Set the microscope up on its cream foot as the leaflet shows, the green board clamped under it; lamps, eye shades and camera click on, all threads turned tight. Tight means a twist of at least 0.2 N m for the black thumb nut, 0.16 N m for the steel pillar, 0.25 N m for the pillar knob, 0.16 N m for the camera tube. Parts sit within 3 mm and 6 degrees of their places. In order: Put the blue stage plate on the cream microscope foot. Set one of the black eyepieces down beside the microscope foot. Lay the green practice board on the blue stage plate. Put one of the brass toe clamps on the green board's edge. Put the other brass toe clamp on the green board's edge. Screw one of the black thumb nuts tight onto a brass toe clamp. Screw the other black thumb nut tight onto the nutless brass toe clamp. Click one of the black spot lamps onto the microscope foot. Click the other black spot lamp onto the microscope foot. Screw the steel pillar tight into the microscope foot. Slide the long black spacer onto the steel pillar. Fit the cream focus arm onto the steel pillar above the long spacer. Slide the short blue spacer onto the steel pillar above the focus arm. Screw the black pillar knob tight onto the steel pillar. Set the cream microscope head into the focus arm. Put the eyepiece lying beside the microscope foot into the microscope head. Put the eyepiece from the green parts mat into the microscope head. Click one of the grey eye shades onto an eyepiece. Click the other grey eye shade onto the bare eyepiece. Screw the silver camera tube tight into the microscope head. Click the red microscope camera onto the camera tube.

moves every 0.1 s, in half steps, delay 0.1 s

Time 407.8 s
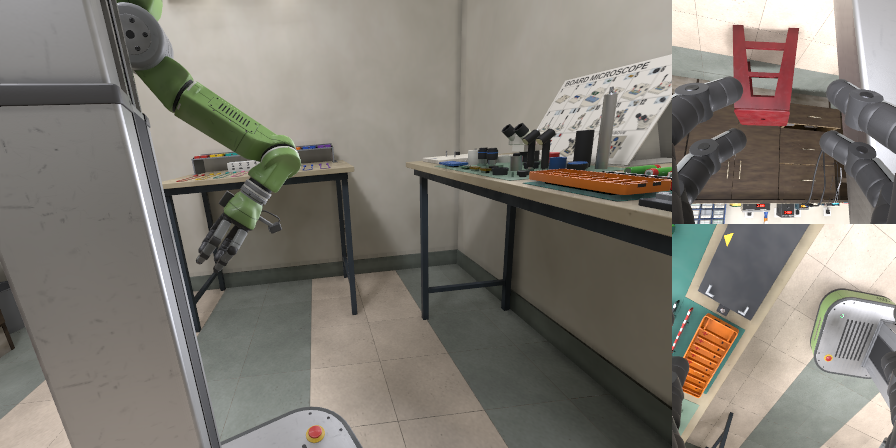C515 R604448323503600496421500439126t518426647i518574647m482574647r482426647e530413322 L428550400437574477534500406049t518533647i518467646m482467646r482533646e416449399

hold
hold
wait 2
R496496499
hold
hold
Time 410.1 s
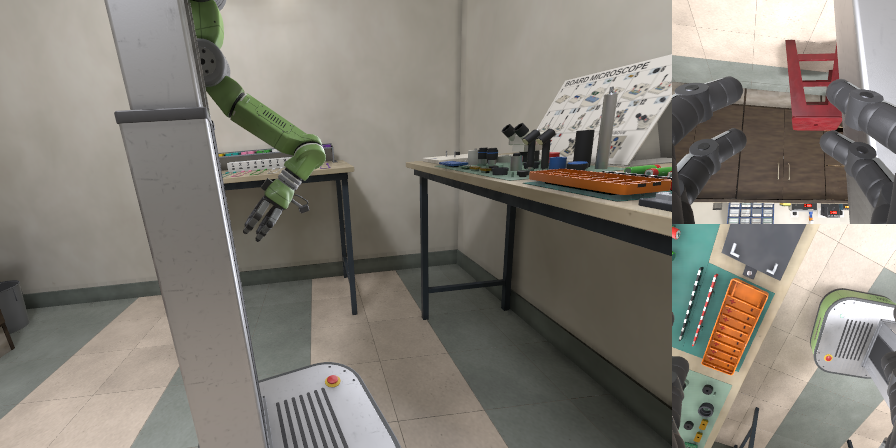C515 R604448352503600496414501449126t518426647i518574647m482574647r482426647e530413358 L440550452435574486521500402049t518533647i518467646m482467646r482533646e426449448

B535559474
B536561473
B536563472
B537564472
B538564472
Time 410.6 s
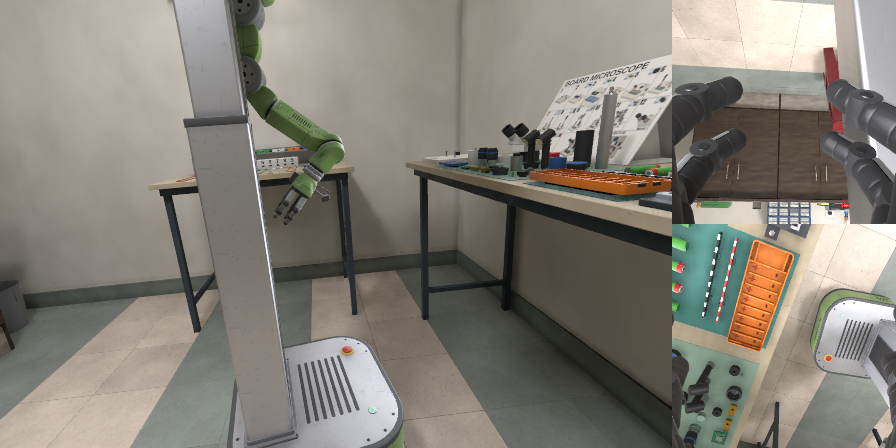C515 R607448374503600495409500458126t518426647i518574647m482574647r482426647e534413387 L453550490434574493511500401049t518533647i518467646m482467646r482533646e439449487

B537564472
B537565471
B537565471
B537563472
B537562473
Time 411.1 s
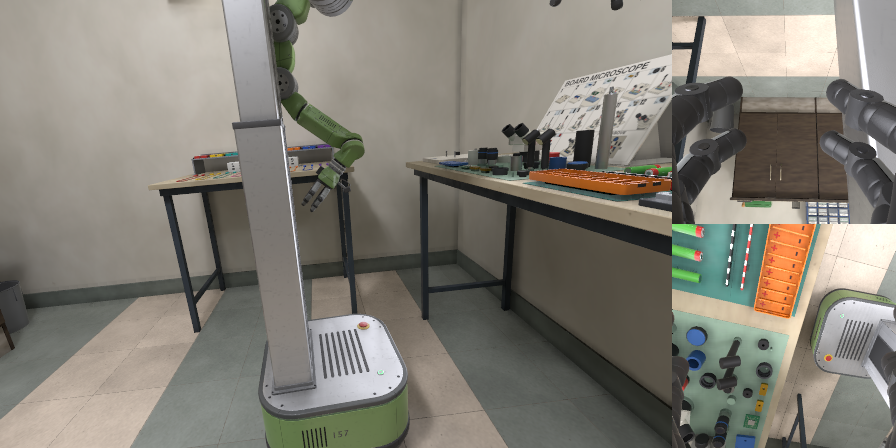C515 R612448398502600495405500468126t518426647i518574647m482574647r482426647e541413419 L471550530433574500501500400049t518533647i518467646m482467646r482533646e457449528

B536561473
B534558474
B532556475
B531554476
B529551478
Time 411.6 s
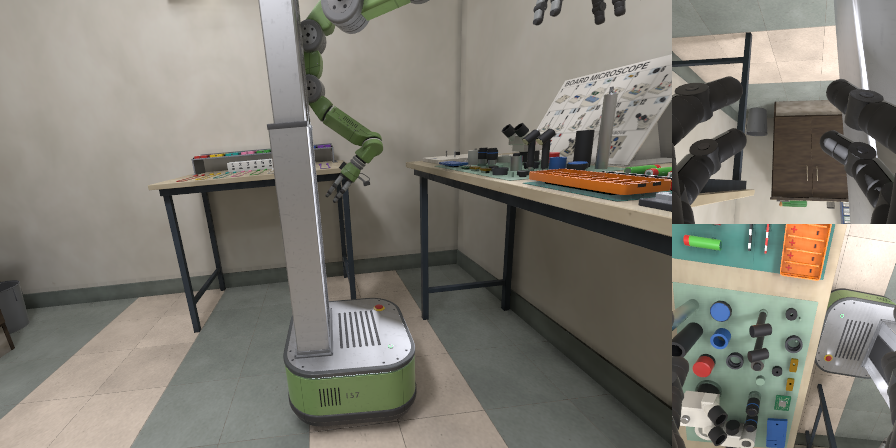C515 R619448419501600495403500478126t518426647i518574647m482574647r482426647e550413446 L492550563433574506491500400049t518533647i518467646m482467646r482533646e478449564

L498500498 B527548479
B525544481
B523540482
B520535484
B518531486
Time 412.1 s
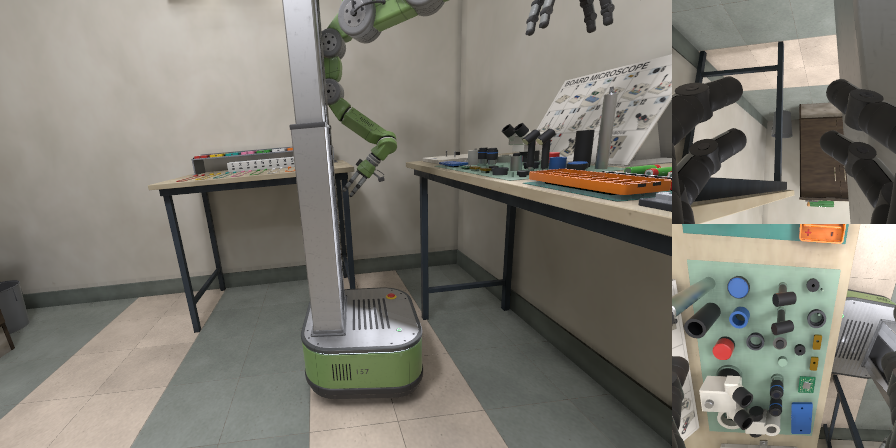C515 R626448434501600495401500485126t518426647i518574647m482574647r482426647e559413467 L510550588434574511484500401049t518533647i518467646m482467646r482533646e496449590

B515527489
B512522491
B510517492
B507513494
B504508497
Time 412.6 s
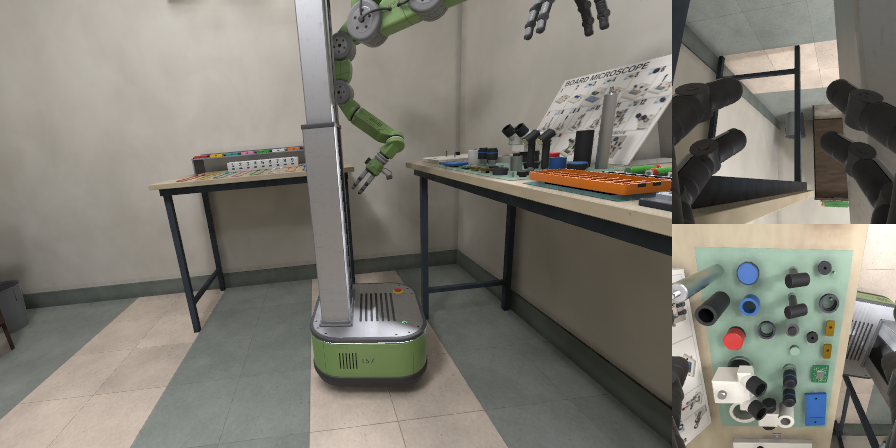C515 R629448442501600495401500489126t518426647i518574647m482574647r482426647e565413478 L519550599434574513480500402049t518533647i518467646m482467646r482533646e507449603

hold
hold
hold
hold
hold
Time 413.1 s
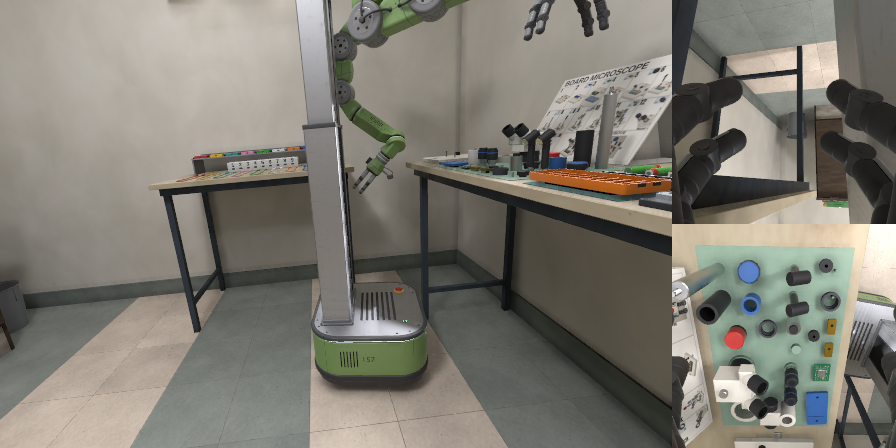C515 R630448442501600495401500489126t518426647i518574647m482574647r482426647e566413480 L520550600435574514480500402049t518533647i518467646m482467646r482533646e509449605

hold
R493522526500512500500t500501500i500499500m500499500r500501500
R483548548500526500500t500502501
R473570571502538500500t500510503i500485504m500485504r500515504
R468582584502546500500t500502500i500498500m500498500r500502500
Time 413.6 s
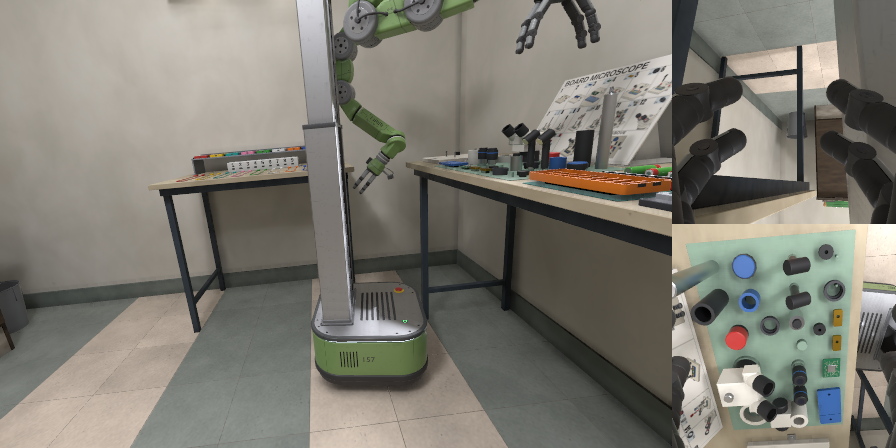C515 R627457451500600495400501506125t518429648i518570648m482570648r482430648e561421485 L520550600434574514480500402049t518533647i518467646m482467646r482533646e509449605

R465592591502550500500t500506502i500490503m500490503r500510503
R468592592502550500500t500518503i500472503m500472503r500528503e445560540
R466588597504550499500t500500499i500499500m500499500r500501500e442550536 Le500498500
R466582603504552499500t500509501i500486501m500486501r500514501
R465572607502552500500t500488496i500519495m500519495r500481495
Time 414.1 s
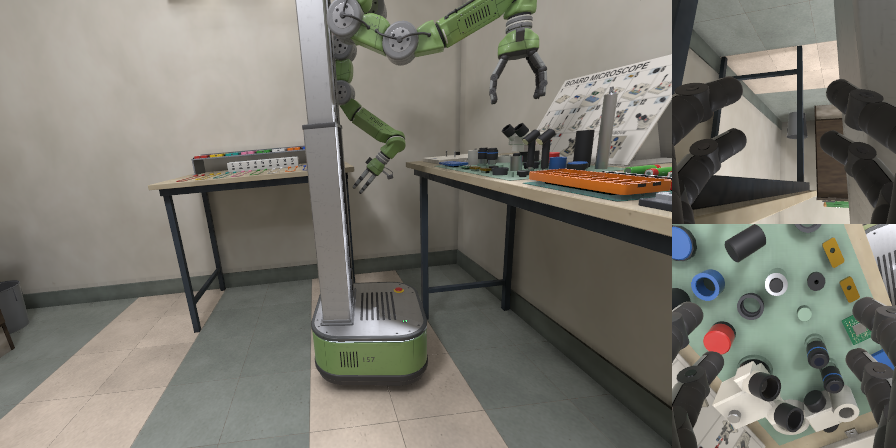C515 R619479474499600496411501546098t518439650i518554651m482554651r482446651e549435494 L520550600434574514480500402049t518533647i518467646m482467646r482533646e509449605

R461566610502552500500
R461562612504550499500
R460560614504550497500
R462560614504552497500
R462560614504552499500
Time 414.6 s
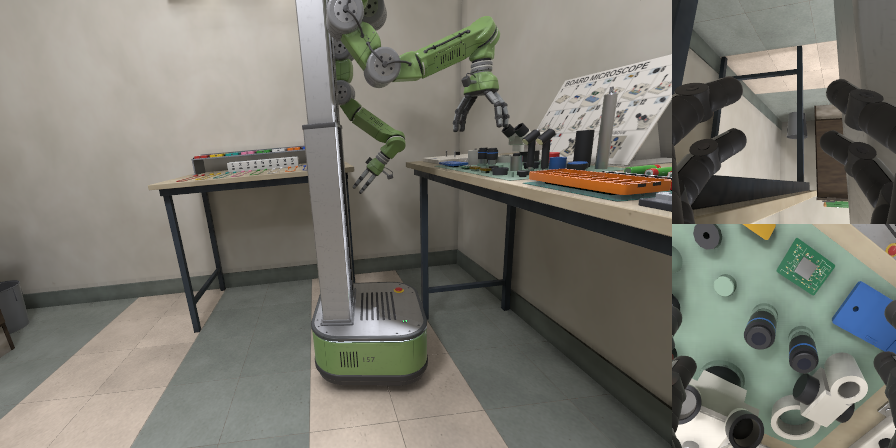C515 R609497504499600497442502582122t518431647i518569647m482569647r482431647e535449498 L520550600435574514480500402049t518533647i518467646m482467646r482533646e509449605

R463562611504552499500
R466564605504550499500
R477560576504542497500
R487552546504530497500
R494530520504518499500
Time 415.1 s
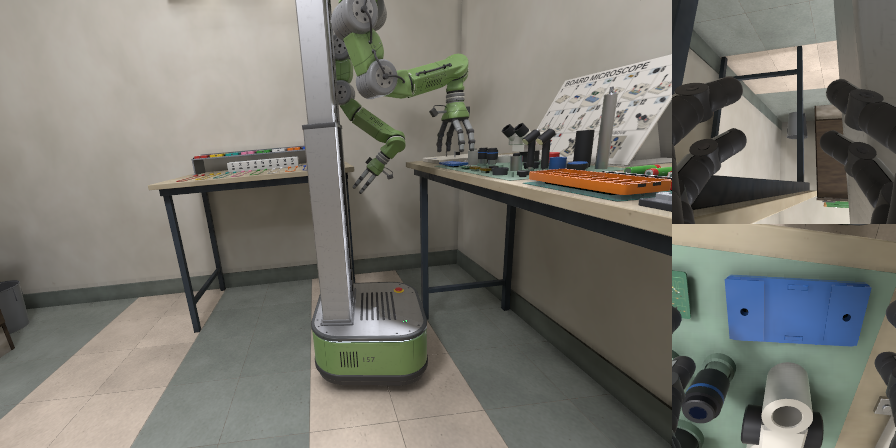C515 R600514530500600498484502599123t518431647i518569647m482569647r482431647e531457497 L520550600435574514480500402049t518533647i518467646m482467646r482533646e509449605

R499510506
hold
hold
hold
hold
R502500498
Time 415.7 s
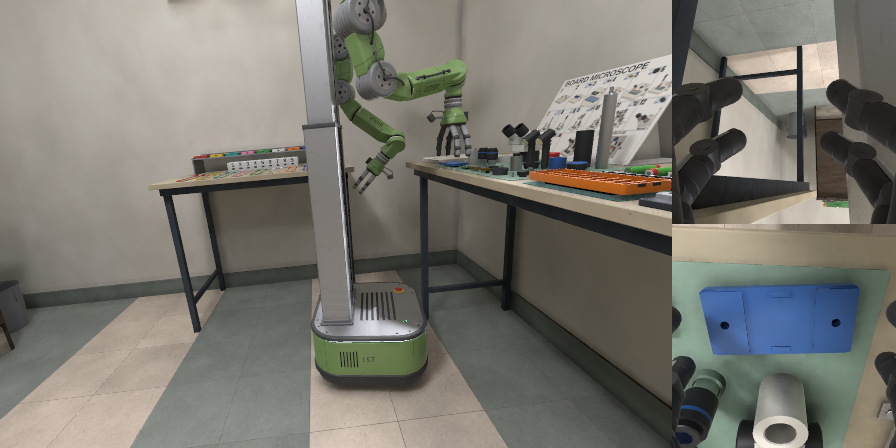C515 R600516531500600500487500599123t518431647i518569647m482569647r482431647e531458497 L520550600435574514480500402049t518533647i518467646m482467646r482533646e509449605

R504500497
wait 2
R500500498
hold
R498508498
R498522498
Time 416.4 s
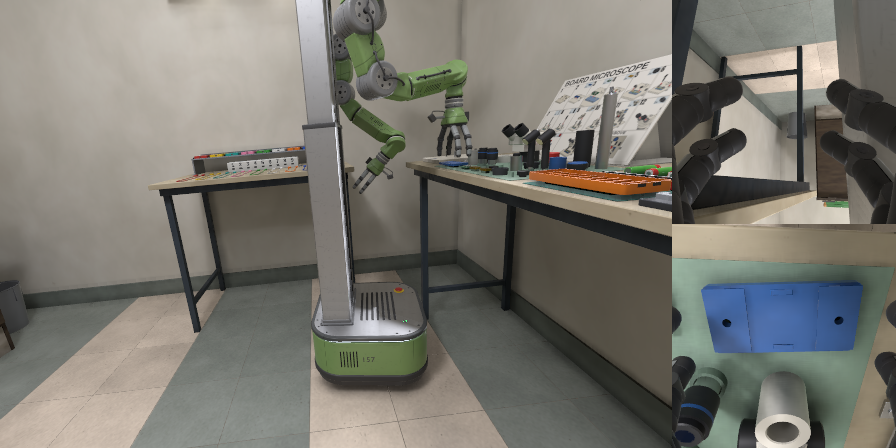C515 R601516530500600500487500599123t518431647i518569647m482569647r482431647e531458497 L520550600435574514480500402049t518533647i518467646m482467646r482533646e509449605

R500530498
R500530498
R500522498
hold
hold
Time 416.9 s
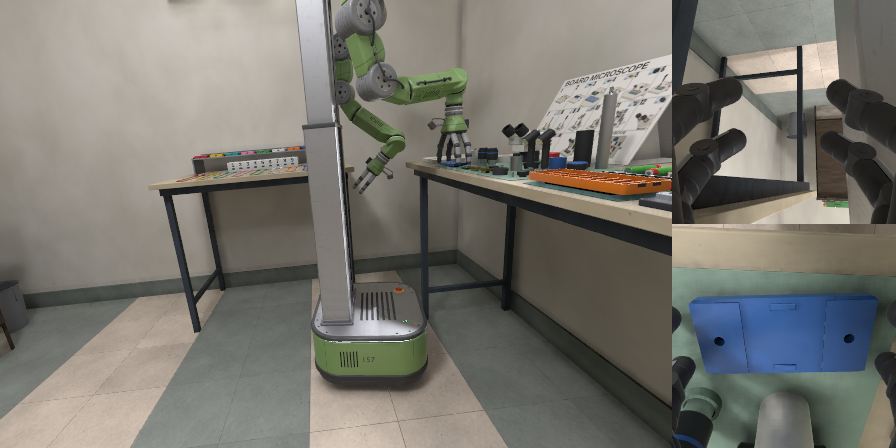C515 R600523530500600499487500599123t518431647i518569647m482569647r482431647e531459497 L520550600435574514480500402049t518533647i518467646m482467646r482533646e509449605

hold
hold
R500500500t500504500i500497500m500497500r500503500
Rt500510500i500492500m500492500r500508500
Rt500507501i500497501m500497501r500503501
Rt500509502i500486503m500486503r500514503
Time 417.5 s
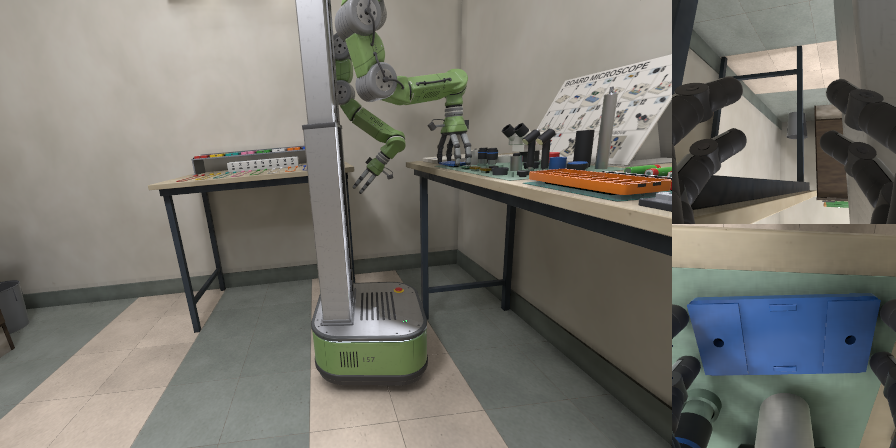C515 R600523530500600500487500599111t518437647i518564647m482564647r482436647e531459497 L520550600435574514480500402049t518533647i518467646m482467646r482533646e509449605

Rt500496500i500501500m500501500r500503500
Ri500502499m500503499r500498499
Rt500506501i500489501m500489501r500510501
Rt500519502i500472502m500472502r500527502
Rt500527501i500460500m500460500r500539500
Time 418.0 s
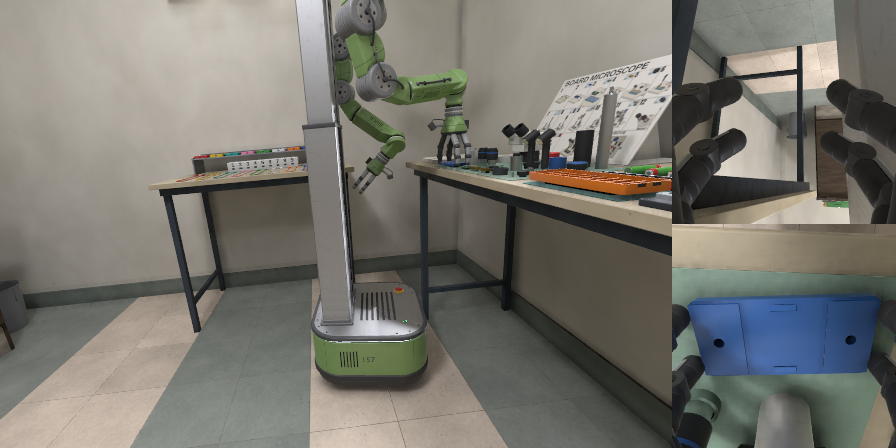C515 R600523530500600500487500599107t518438648i518561647m482562647r482438647e531459497 L520550600435574514480500402049t518533647i518467646m482467646r482533646e509449605

Rr500539500
R500498500
R500482500
R500468500
R500476500
hold
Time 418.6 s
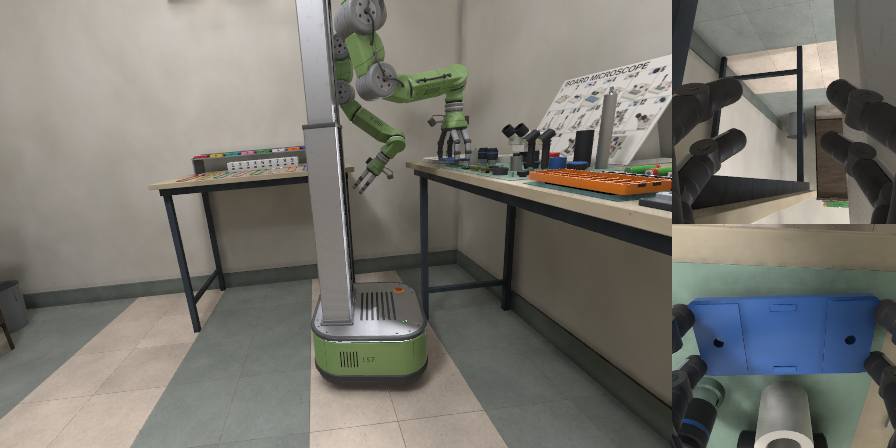C515 R601519530500600500487500599106t518439648i518561648m482561648r482439648e531458497 L520550600435574514480500402049t518533647i518467646m482467646r482533646e509449605

hold
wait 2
R503478516
R509456537
R519450565500502500500
R528456590500504500500
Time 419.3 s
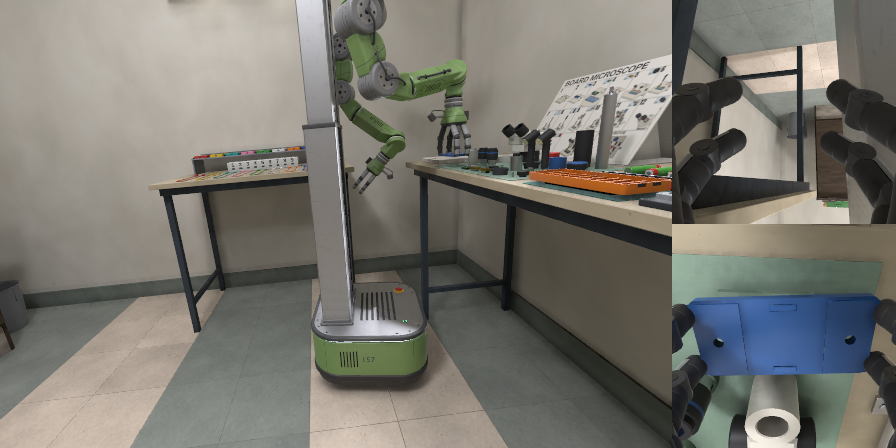C515 R602513535500600500487500599106t518439648i518561648m482561648r482439648e536457500 L520550600435574514480500402049t518533647i518467646m482467646r482533646e509449605

R534472607500504502500
R535488613500504502500
R534496616
R533498614502504500500
R533498612502504500500
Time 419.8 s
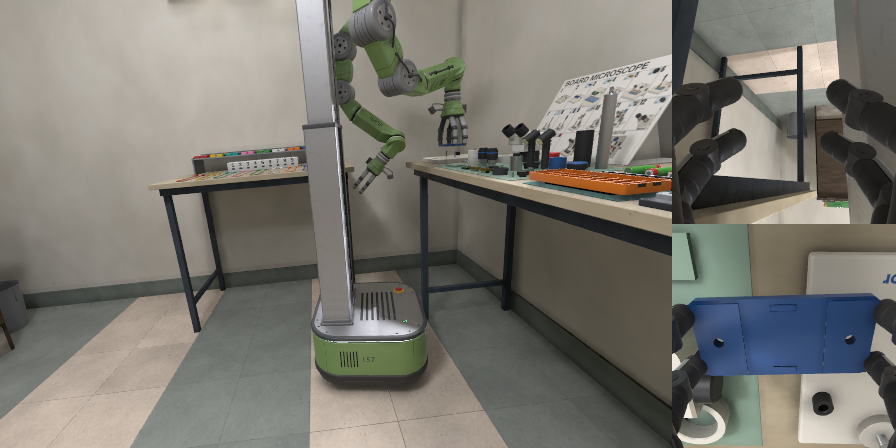C515 R610508561499600498490502599106t518439648i518561648m482561648r482439648e552454514 L520550600435574514480500402049t518533647i518467646m482467646r482533646e509449605

R530498606502504500500
R524498587
R518498560504502499500
R510498529
hold
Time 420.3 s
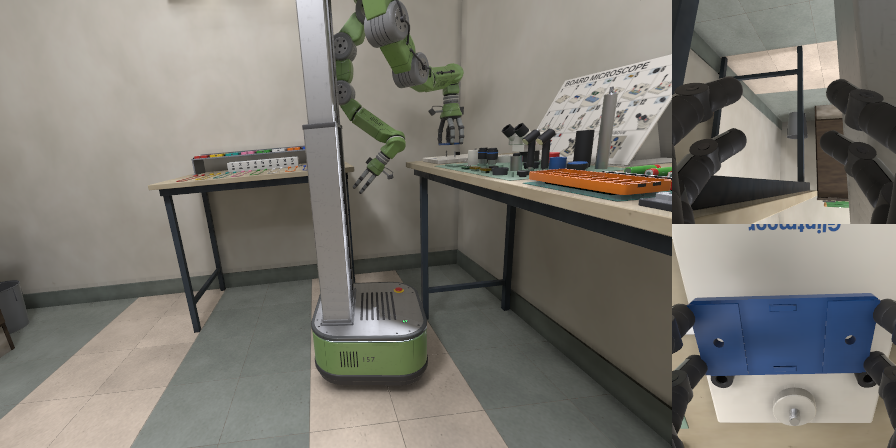C515 R618507588499600498493501600106t518439648i518561648m482561648r482439648e566445533 L520550601435574514480500402049t518533647i518467646m482467646r482533646e509449606

hold
R500500498
hold
hold
hold
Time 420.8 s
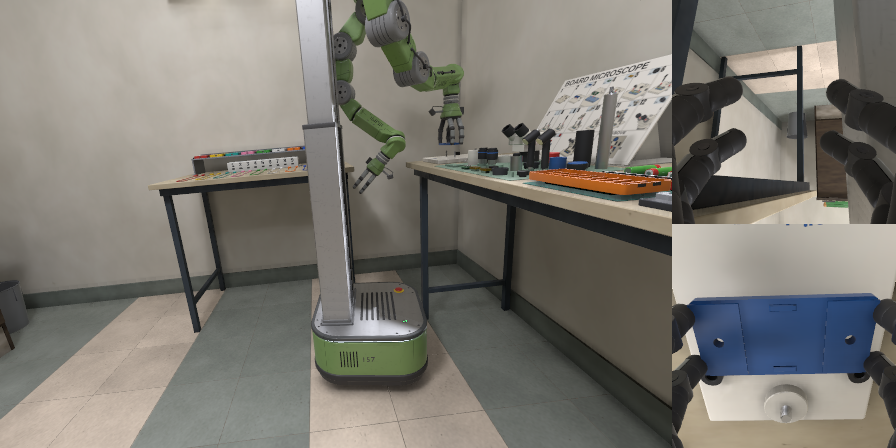C515 R618508588499600499493501600106t518439648i518561648m482561648r482439648e565445533 L520550600435574514480500402049t518533647i518467646m482467646r482533646e509449605

hold
R497498496
hold
R497498496
hold
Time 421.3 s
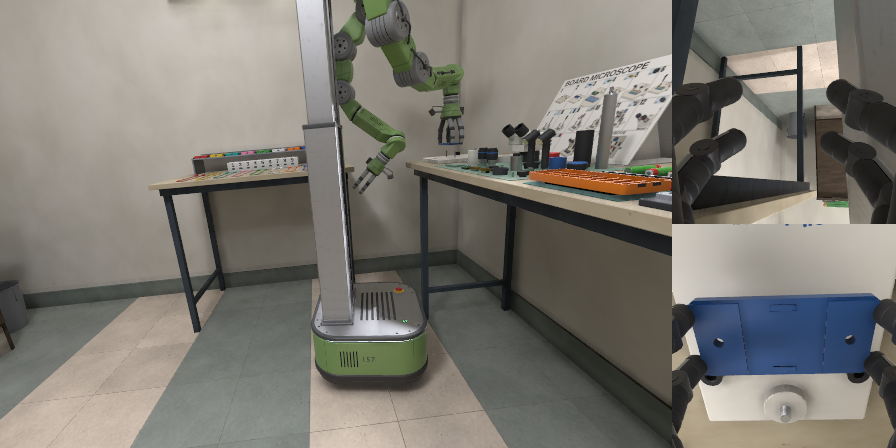C515 R618508588499600500493500600106t518439648i518561648m482561648r482439648e565446532 L520550600434574514480500402049t518533647i518467646m482467646r482533646e509449605

hold
R500512498
R500524498500500498500
R499528496
R499526496
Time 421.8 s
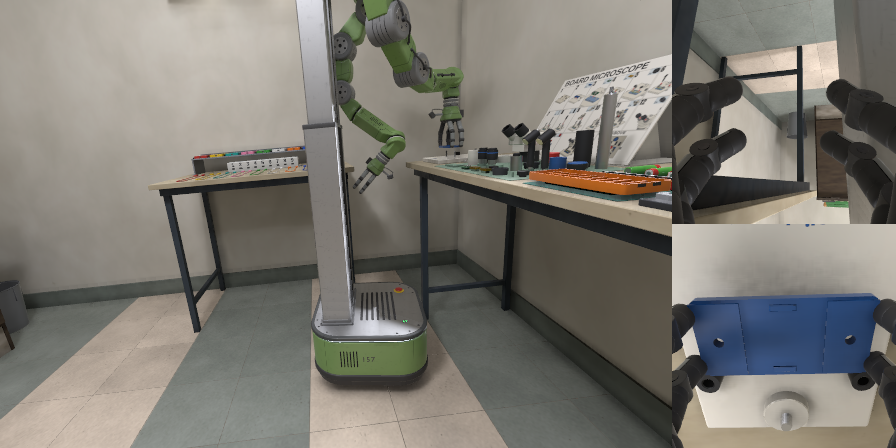C515 R618511588500600499493501600106t518439648i518561648m482561648r482439648e565446532 L520550600434574514480500402049t518533647i518467646m482467646r482533646e509449605

R500526498
R500524498
R498524498
R500522498
R498514498
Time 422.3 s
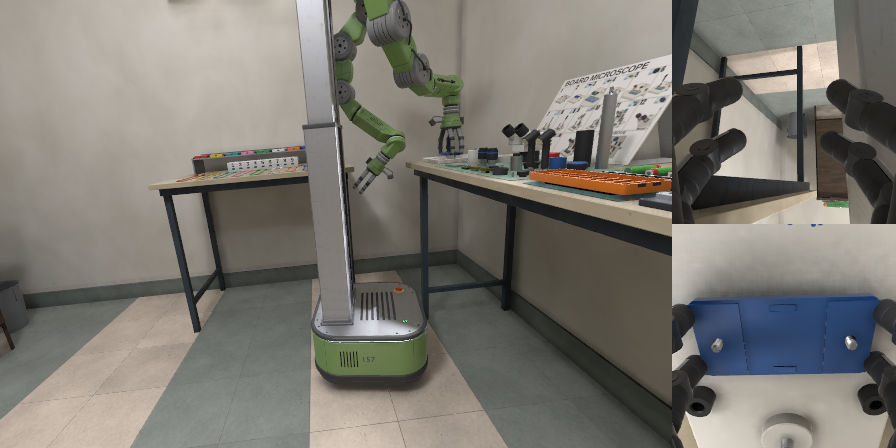C515 R618518588500600499493501600106t518439648i518561648m482561648r482439648e565446533 L520550600434574514480500402049t518533647i518467646m482467646r482533646e509449605

hold
Rt500515500i500475499m500474499r500529499
Rt500511500i500480500m500480500r500523500
Rt500507500i500486500m500486500r500517500
R497508495t500502501i500493501m500493501r500510501
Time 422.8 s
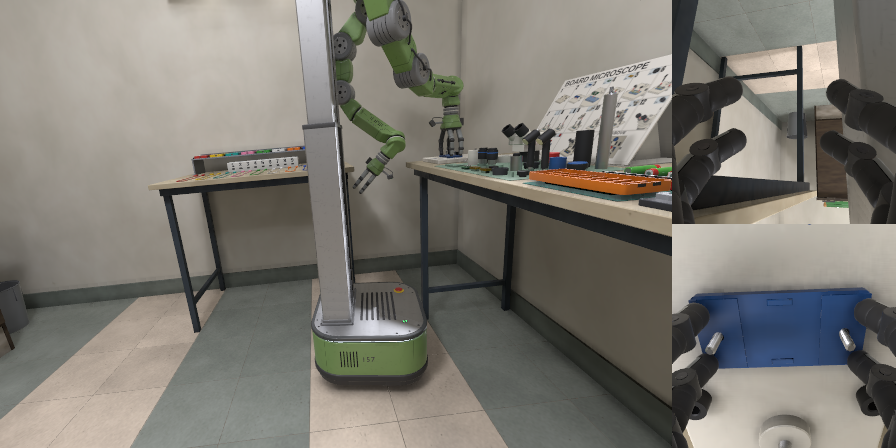C515 R618518588500600500494500600088t518447649i518551649m482551649r482446649e566447533 L520550600435574514480500402049t518533647i518467646m482467646r482533646e509449605

Rt500498500i500499500m500498500r500505500
R496506493t500495500i500503500m500502500r500501500
R494504493t500494499i500506500m500505500r500498500
R495504495t500493499i500507500m500507500r500495500
R496502499498500500500i500504499m500503499r500497499
R498502500t500503499i500500498m500500498r500501498
R498502502t500502499i500504498m500503498r500498498
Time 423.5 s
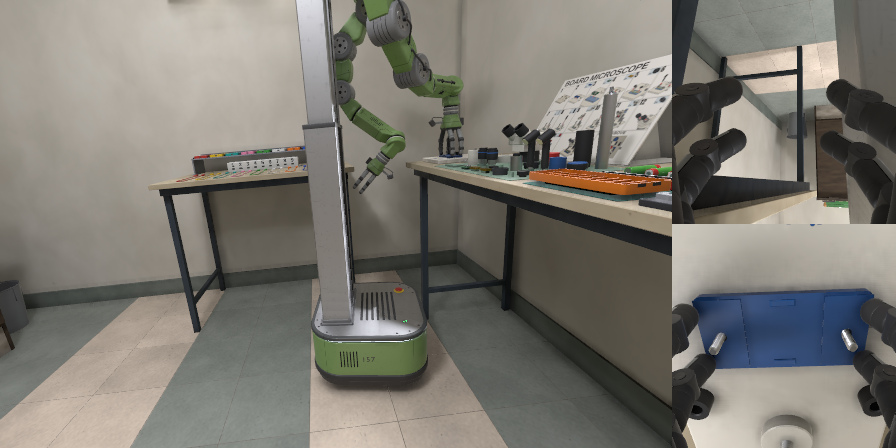C515 R618518588500600500494500600099t518440648i518555649m482555649r482444649e565447532 L520550600435574514480500402049t518533647i518467646m482467646r482533646e509449605

R500500498500500500500t500501499i500505498m500504498
R499498496m500505498
Ri500502500m500502500
Ri500499500
hold
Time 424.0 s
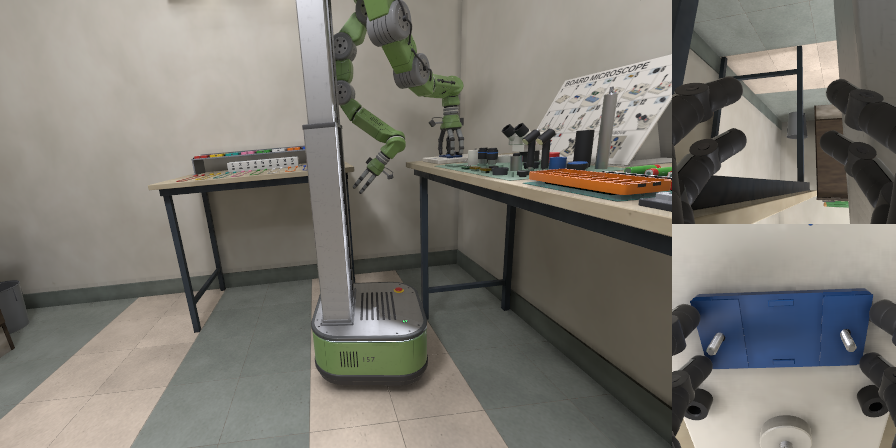C515 R618518588500600500494500600101t518442647i518559646m482559646r482442647e565447533 L520550600434574514480500402049t518533647i518467646m482467646r482533646e509449605

Ri500499500
Rt500494500i500505500m500505500r500494500
Rt500489500i500511500m500511500r500488500
Rt500490500
Rt500494500
Ri500502500
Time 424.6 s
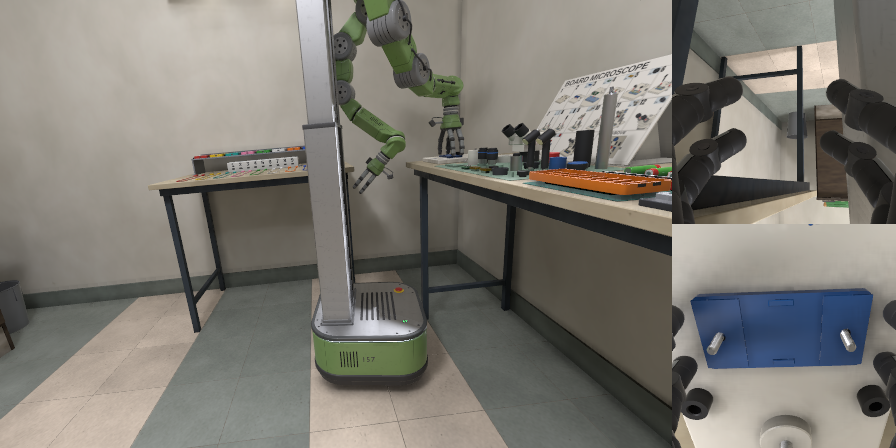C515 R618518588500600500494500600121t518431647i518568646m482569647r482431647e565446533 L520550600434574514480500402049t518533647i518467646m482467646r482533646e509449605

hold
hold
hold
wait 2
R498488498
R498468498
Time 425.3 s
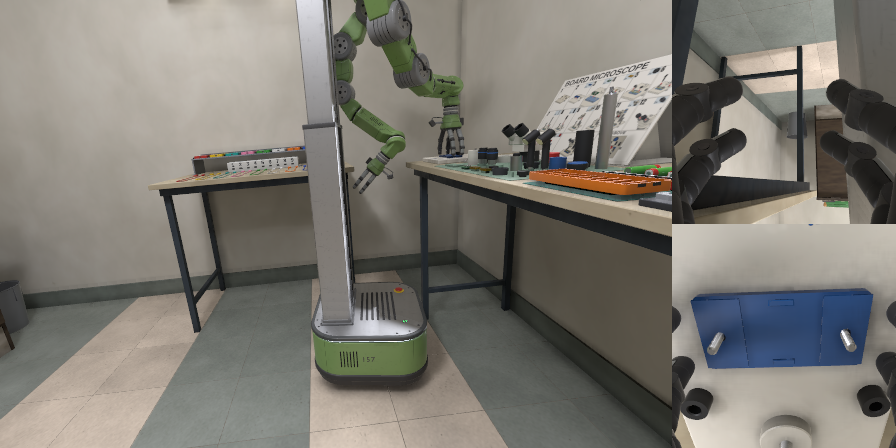C515 R618518588500600499494501600123t518430647i518569646m482570647r482430647e565446533 L520550600434574514480500402049t518533647i518467646m482467646r482533646e509449605

R500466500
R500484498
hold
hold
R499498494t500501500i500499500m500499500
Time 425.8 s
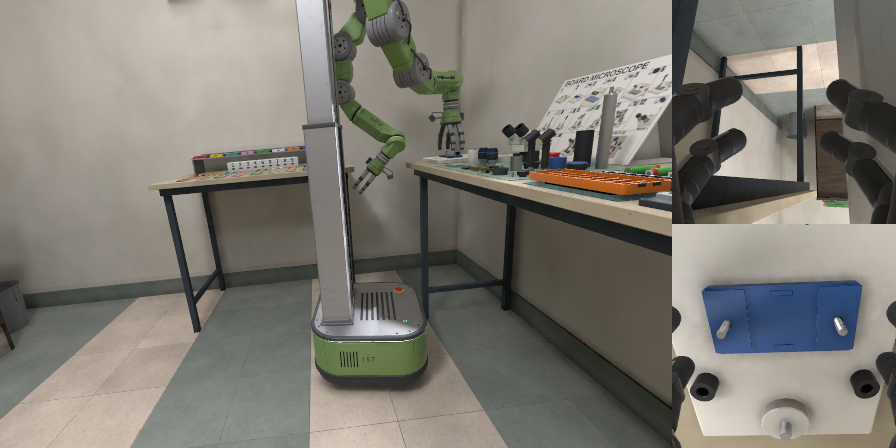C515 R618513588500600500494500600123t518430647i518569646m482570647r482430647e565446532 L520550600435574514480500402049t518533647i518467646m482467646r482533646e509449605

R500486469t500507500i500493500m500494500r500506500
R500474439t500512500i500488500m500488500r500512500
R501466404t500511500i500488500m500488500r500512500
R502462379t500507500i500488500m500489500r500511500
R504472367t500505500i500488500m500488500r500511500
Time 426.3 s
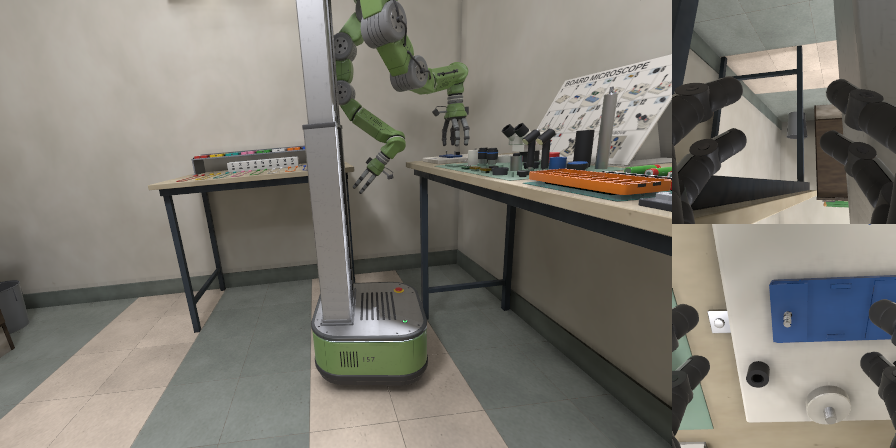C515 R619508573500600500494500600099t518442647i518557646m482558647r482442647e561450524 L520550601434574514480500402049t518533647i518467646m482467646r482533646e509449605

R503484363t500504500i500488500m500488500r500512500
R502494361t500505500i500488500m500488500r500511500
R504498360t500507500i500488500m500488500r500512500
R504500360t500509500i500488500m500488500r500512500
R504500360t500509500i500488500m500488500r500512500
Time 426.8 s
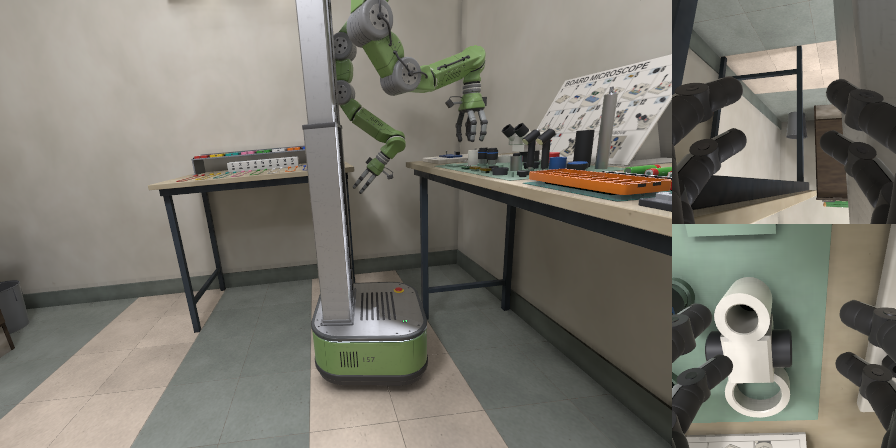C515 R620504537500600501494499600073t518451647i518540646m482541647r482459647e551454507 L520550600434574514480500402049t518533647i518467646m482467646r482533646e509449605

R503500363498500500500t500509500i500488500m500488500r500512500
R502500367t500509500i500488500m500488500r500512500
R502500389t500511500i500495500m500495500r500511500
R502500418t500512500i500495500m500495500r500506500
R501500455t500513500m500496500r500504500
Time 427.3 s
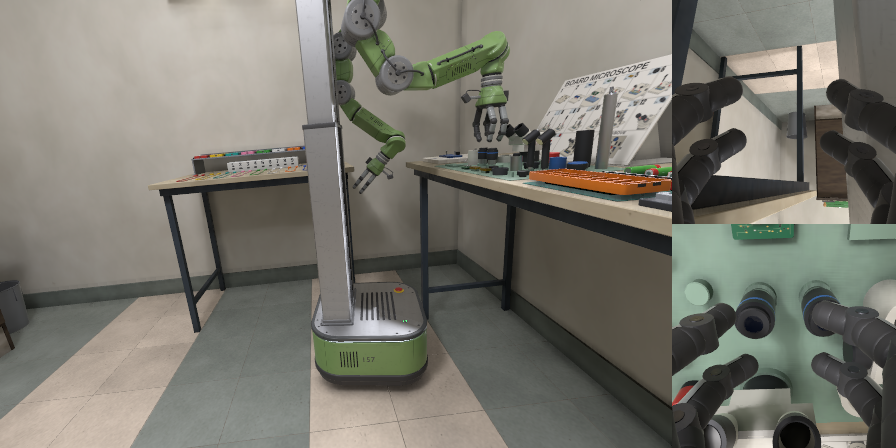C515 R620504504500600501494499600043t518466647i518525647m482526647r482476647e544455499 L520550600435574514480500402049t518533647i518467646m482467646r482533646e509449605

Rt500503499i500495499m500494499r500505499
Rt500509497i500484495m500483495r500515495
Rt500502500i500499500m500499500r500501500
Rt500510498i500492497m500492497r500508497
Rt500500501i500508502m500508502r500492502
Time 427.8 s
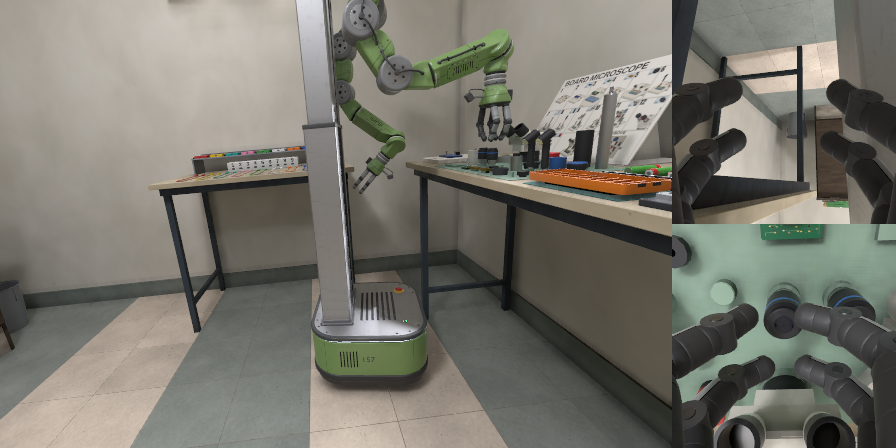C515 R620504500500600500494500600022t518478646i518516645m482516645r482485645e544455498 L520550600435574514480500402049t518533647i518467646m482467646r482533646e509449605

R500514500i500506502
R502538500
R502550500500498500500
R502546500
R500530500
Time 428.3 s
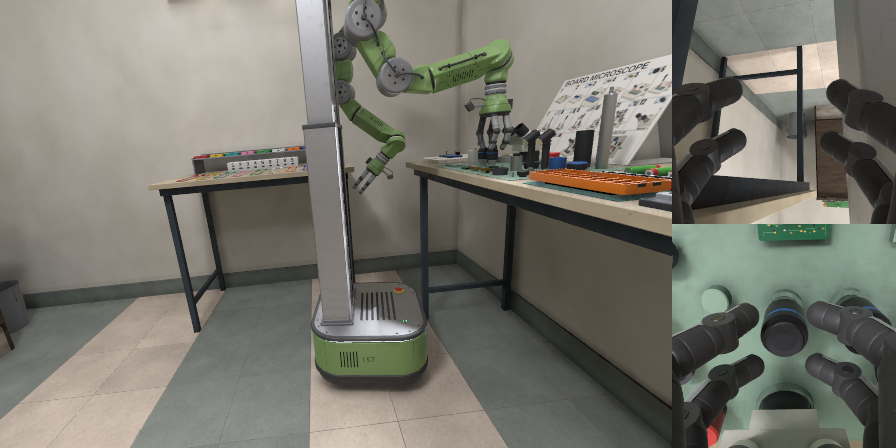C515 R621512500500600500493500600028t518478646i518522647m482522646r482478646e544456499 L520550600435574514480500402049t518533647i518467646m482467646r482533646e509449605

R500512500
hold
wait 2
R498500500
hold
R498502500
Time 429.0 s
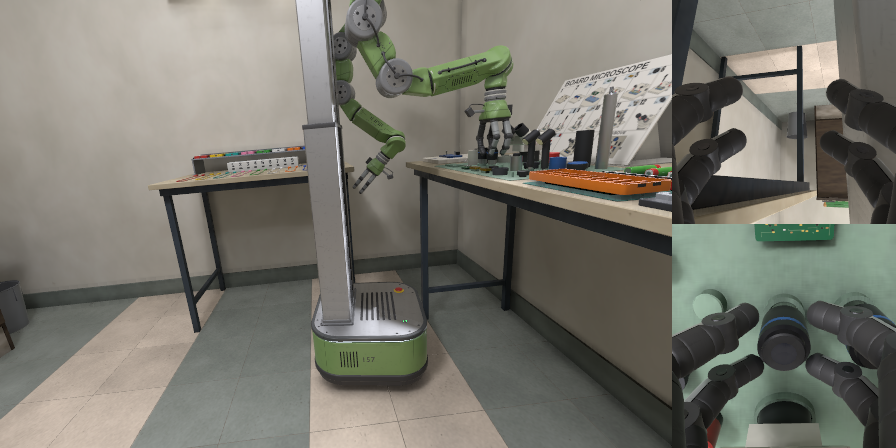C515 R621515500500600500493500600028t518478646i518522647m482522646r482478646e544457499 L520550600435574514480500402049t518533647i518467646m482467646r482533646e509449605

R498500500
hold
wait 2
Rt500504500i500495500m500496500r500504500
hold
Rt500504500i500495500r500504500
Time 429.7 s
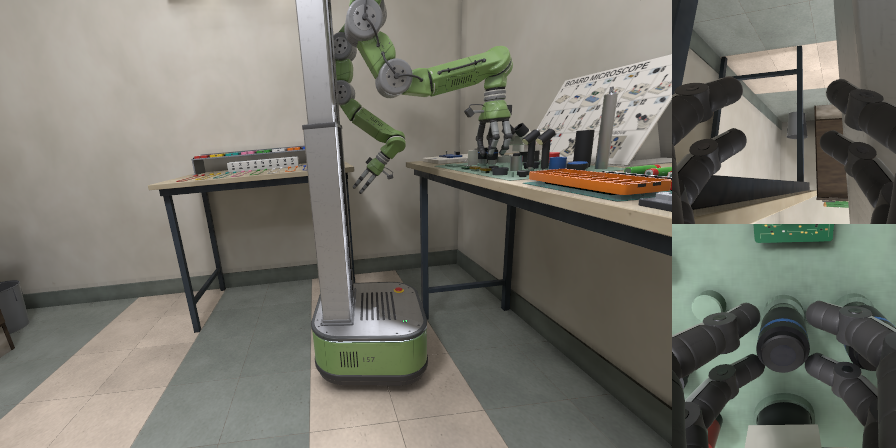C515 R621515501500600500493500600024t518480646i518520647m482520646r482480646e544457499 L520550600435574514480500402049t518533647i518467646m482467646r482533646e509449605

Rt500504500i500495500m500496500r500504500
Rt500504500i500495500m500496500r500504500
Rt500504500i500495500m500496500r500504500
Rt500504500i500495499m500496500r500504500
Rt500504500i500494499m500496500r500504500
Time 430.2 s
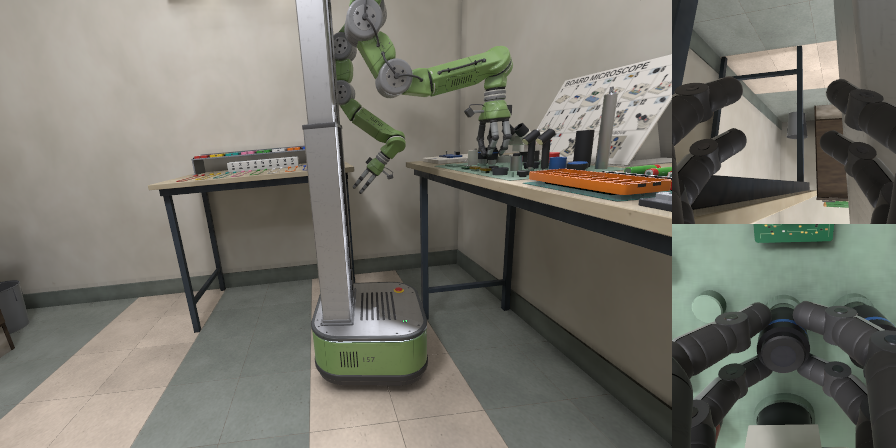C515 R621515501500600500493500600011t518486646i518513647m482515646r482485646e544457499 L520550600435574514480500402049t518533647i518467646m482467646r482533646e509449605

Rt500499500i500499500m500496500r500499500
Rt500503499i500495498m500495498r500505498
Rt500510495i500485493m500486493r500516493
Rt500517492i500477488m500479489r500525488
R500492500t500517492i500476488m500478489r500525488
